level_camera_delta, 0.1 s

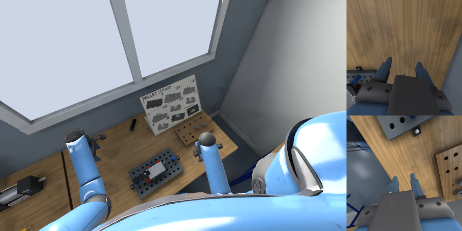R 154 804 269, 0 100 0, -32 0 95, 34. L -435 781 278, 0 100 0, -32 1 95, 66. Base. Camera 900, 0 82 57, 100 0 0

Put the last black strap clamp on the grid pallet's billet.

R502500499500500500500 L502498499500500500500 B502503489
